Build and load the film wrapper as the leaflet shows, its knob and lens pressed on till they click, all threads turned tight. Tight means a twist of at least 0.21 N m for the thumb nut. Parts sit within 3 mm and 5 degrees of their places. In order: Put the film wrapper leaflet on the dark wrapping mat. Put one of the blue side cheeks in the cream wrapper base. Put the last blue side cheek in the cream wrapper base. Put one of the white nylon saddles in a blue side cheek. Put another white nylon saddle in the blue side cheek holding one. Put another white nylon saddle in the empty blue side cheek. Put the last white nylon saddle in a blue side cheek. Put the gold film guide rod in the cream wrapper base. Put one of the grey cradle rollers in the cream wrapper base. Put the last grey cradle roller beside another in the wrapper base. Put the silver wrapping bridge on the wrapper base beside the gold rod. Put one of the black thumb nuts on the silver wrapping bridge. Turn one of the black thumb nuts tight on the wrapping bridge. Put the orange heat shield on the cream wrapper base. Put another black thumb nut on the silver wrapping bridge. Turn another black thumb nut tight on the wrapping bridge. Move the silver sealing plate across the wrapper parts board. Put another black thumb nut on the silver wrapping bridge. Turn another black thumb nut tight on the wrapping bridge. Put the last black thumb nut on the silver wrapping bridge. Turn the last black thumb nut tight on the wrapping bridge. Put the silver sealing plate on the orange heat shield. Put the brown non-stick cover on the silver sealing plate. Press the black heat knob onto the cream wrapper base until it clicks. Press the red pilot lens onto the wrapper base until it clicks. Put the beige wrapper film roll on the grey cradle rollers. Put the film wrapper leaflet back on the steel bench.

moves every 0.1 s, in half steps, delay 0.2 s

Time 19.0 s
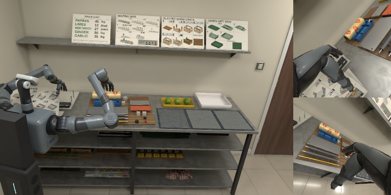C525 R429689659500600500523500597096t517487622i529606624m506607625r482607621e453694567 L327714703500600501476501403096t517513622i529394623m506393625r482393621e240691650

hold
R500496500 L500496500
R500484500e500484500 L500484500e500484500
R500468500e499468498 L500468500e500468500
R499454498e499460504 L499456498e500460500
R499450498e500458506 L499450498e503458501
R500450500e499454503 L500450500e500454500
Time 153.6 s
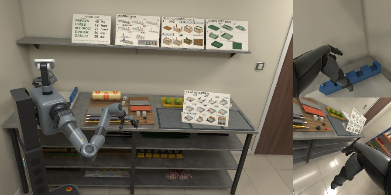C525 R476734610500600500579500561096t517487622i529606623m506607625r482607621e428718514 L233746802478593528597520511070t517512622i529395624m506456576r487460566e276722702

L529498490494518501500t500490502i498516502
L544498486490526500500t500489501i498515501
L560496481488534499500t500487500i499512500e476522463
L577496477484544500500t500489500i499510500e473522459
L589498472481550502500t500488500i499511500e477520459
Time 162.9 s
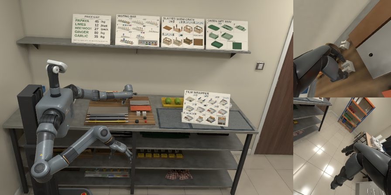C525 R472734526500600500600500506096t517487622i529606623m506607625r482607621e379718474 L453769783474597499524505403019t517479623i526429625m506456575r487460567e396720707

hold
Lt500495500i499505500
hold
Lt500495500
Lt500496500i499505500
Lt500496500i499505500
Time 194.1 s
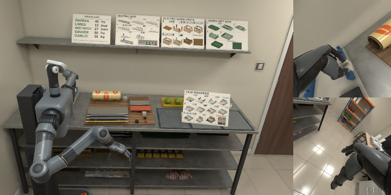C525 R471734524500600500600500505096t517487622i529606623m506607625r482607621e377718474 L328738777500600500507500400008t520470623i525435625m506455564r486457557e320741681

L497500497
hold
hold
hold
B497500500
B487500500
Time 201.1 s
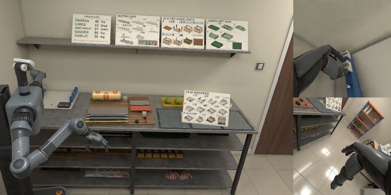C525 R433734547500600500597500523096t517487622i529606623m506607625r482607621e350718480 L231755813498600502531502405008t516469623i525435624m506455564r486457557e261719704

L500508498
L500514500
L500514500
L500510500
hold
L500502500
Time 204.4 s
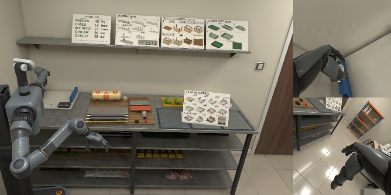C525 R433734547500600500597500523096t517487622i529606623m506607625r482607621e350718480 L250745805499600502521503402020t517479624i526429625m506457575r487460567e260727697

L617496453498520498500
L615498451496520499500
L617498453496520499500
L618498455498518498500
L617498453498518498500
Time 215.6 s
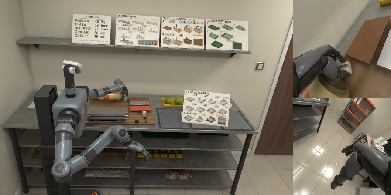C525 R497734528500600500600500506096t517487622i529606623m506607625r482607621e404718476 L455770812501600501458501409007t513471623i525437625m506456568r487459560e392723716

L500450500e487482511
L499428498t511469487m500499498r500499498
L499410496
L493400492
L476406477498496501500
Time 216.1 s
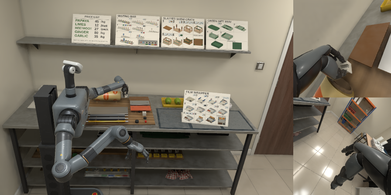C525 R497734528500600500600500506096t517487622i529606623m506607625r482607621e404718476 L455760812501600501458501409007t513471623i525437625m506456565r487458557e389720718

L451428457499490503500
L432456440499484503500
L420480432498482501500
L415496430498482501500
L415502430498482501500
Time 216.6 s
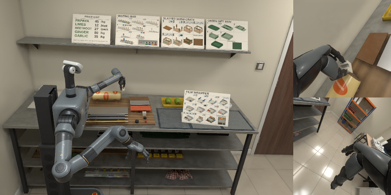C525 R497734528500600500600500506096t517487622i529606623m506607625r482607621e404718476 L445739804500600501465501406008t515471623i525437625m506455564r486458556e377719718

L415502430498482501500
L415502430498482501500e433530448
L421502434496482501500
L430502441496484501500
L446502454498488501500
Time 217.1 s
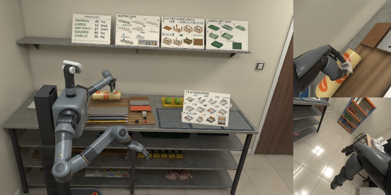C525 R497734528500600500600500506096t517487622i529606623m506607625r482607621e404718476 L422738785501600501481502402008t515471623i525437625m506455564r486458556e357730706

L464502469498492501500t510468487m500500499
L480502482
L491502493
hold
hold
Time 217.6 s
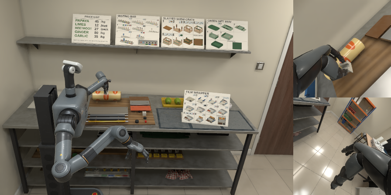C525 R497734528500600500600500506096t517487622i529606623m506607625r482607621e404718476 L410738774501600501490501400009t517472623i525437625m506455563r486458556e348735696

hold
hold
B496500500
B483500500
B468500500
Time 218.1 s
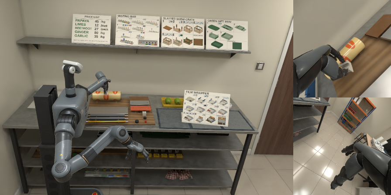C525 R497734528500600500600500506096t517487622i529606623m506607625r482607621e403718476 L409738774501600500490500400009t518472623i525437625m506455563r486458556e348735696

B456500500
B453500500
B457500500
Lt506467487 B470500500
B487500501
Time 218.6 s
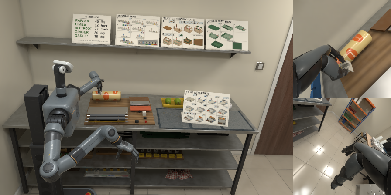C525 R479734527500600500600500506096t517487622i529606623m506607625r482607621e386718475 L391738773501600500490500400009t518472623i525437625m506455563r486458556e331735695

B498500509
B501500525
L501502502501498502500 B501500544
R495496504 L490500501 B500500558
B500500565
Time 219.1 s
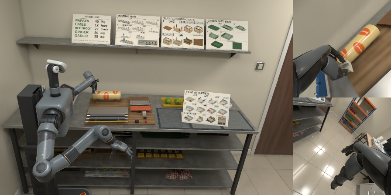C525 R474734530500600500600500509096t517487622i529606623m506607625r482607621e382718476 L380738773500600500493500400009t518472623i525437625m506455563r486458556e320735694

L498500501 B500500566
L502500500 B500500562
B500500554
B500500540
L500500500 B500500522
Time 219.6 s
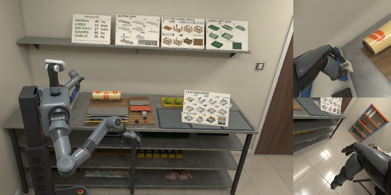C525 R485734562500600500595500532096t517487622i529606623m506607625r482607621e408718487 L337738777500600500517500401009t518472623i525437625m506455563r486458556e298735686

R500500498
R502502496 L506498500
hold
hold
R498498500
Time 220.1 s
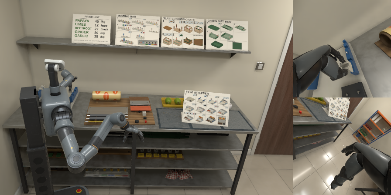C525 R487734573500600500592500539096t517487622i529606623m506607625r482607621e417718493 L322738776500600500525500403009t517472623i525437625m506455563r486458556e291735682

hold
hold
hold
L506504490
L510508490500498502500
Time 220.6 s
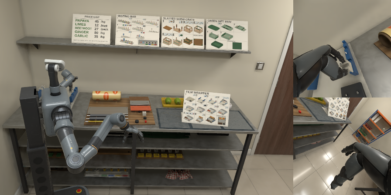C525 R487734572500600500592500539096t517487622i529606623m506607625r482607621e416718492 L323738776500600500524500403009t517472623i525437625m506455563r486458556e291735682

L505508524
L496504564
L491506592500498500500
L485506604
L485502606e524460565
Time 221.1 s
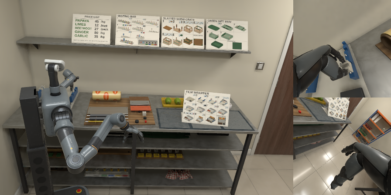C525 R487734572500600500592500539096t517487622i529606623m506607625r482607621e416718492 L323740783499600500525500403009t517472623i525437625m506455563r486458556e293734686

L485500606t506467486
L485500606
L485500606504498502500
L487502606
L487506602
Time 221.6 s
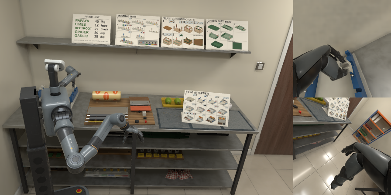C525 R487734572500600500592500539096t517487622i529606623m506607625r482607621e416718492 L320741812499600499526500404009t516471623i525437625m506455563r486458556e302723704

L486520580
L490534554
L493538528
L496530510
hold
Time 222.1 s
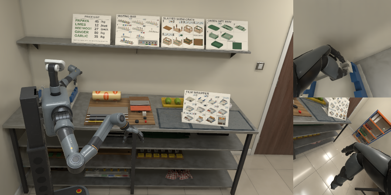C525 R487734572500600500592500539096t517487622i529606623m506607625r482607621e416718492 L317747833498600500527500404008t516471623i525437625m506455563r486458556e319708719

L500504500
hold
hold
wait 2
L500508500500496500500
L502514500500492498500
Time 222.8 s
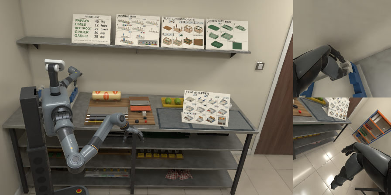C525 R487734572500600500592500539096t517487622i529606623m506607625r482607621e416718493 L317750834498600501527501404008t516471623i525437625m506455563r486458556e321709720

L502518500
L502516500502496500500
L500514500
L500512500
L500508500
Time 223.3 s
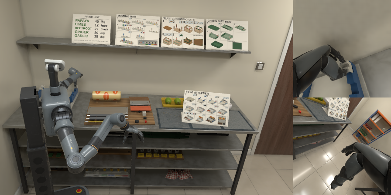C525 R487734573500600500592500539096t517487622i529606623m506607625r482607621e416718492 L318753834499600501531501405008t516471623i525437625m506455563r486458556e322710720

hold
hold
hold
L500506500t509468487
L500512500
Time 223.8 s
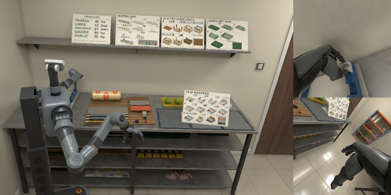C525 R487734572500600500592500539096t517487622i529606623m506607625r482607621e416718492 L318755834499600501531502405008t516471623i525437625m506455563r486458556e322711720

L500514500
L500512500
hold
hold
L500506500t504483495i498517494
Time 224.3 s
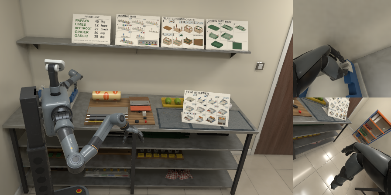C525 R487734572500600500592500539096t517487622i529606623m506607625r482607621e416718492 L317758834499600502531502405009t517472623i525437625m506455563r486458556e323711720

Lt500501500i500501500
Li500499500
Lt500502500i500499500
Lt500502500i500499500
Lt500503500i500498500
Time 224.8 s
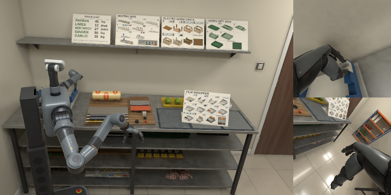C525 R487734572500600500592500539096t517487622i529606623m506607625r482607621e416718492 L317758834499600502531502405011t516473623i525435625m506455563r486458556e323711720

Lt501508500i501493499m500501504r500501504
Li501492499m500501507r500501505
Lt501508501m500501509r500501505
Li500499500m500500506r500501506
Lt500505501i500502501m500499505r500501505
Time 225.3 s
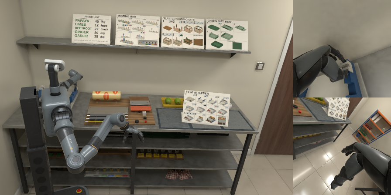C525 R487734572500600500592500539096t517487622i529606623m506607625r482607621e416718492 L317758834499600502531502405018t517477623i526428624m506457568r487459560e323711720

Lr500501504
Lm500500502r500500502
Lm500500501
Lr500500501
L500496500
L500480500t500503501
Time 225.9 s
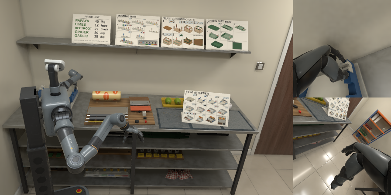C525 R487734572500600500592500539096t517487622i529606623m506607625r482607621e416718492 L317758834499600502531502405020t517479623i526429625m506456575r487460566e323711720

L508456496500500500500t500500501
L518434488500502498500t500497500
L541436471500506498500
L573458452500510496500e457528475
L592482437498514494500
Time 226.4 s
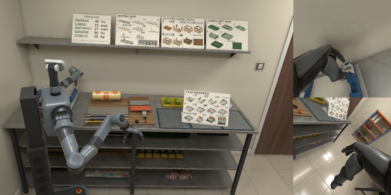C525 R487734573500600500592500539096t517487622i529606623m506607625r482607621e416718492 L320747832500600502530502405021t517480624i526429625m506456575r487460567e320711719

L600494431498514492500
L602500431498514492500
L604502431498516494500
L604502429496516494500
L604502431496514492500
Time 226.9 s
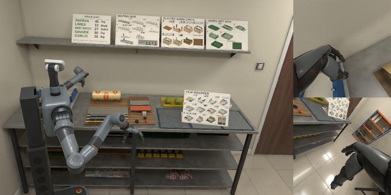C525 R487734572500600500592500539096t517487622i529606623m506607625r482607621e416718492 L345743815505600502518501402020t517479624i526429625m506456575r487460567e312721711

L606502431498516492500e510524488
L606504431498516492500e512520490
L604504431496516492500e518520494
L604502431496514492500e526518497
L604502431498514494500
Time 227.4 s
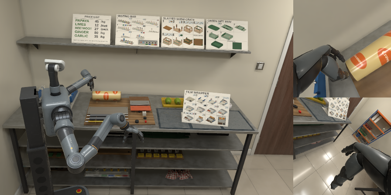C525 R487734572500600500592500539096t517487622i529606623m506607625r482607621e416718492 L373743796511599499505499400020t517479624i526429625m506456575r487460567e314729707

L604502431498516494500
L604502431496516492500
L602500431496514492500
L602500433498514494500
L602502433498516494500e544506507
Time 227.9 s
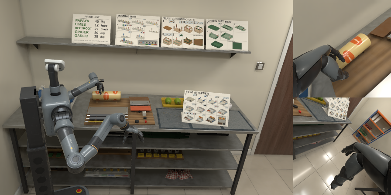C525 R487734572500600500592500539096t517487622i529606623m506607625r482607621e416718492 L401743776516599495491497400020t517479624i526429625m506456575r487460567e322734706

L600500433498516492500e546504507
L596500435496514492500
L586500442496512494500
L573502452498510496500
L555502464500508496500
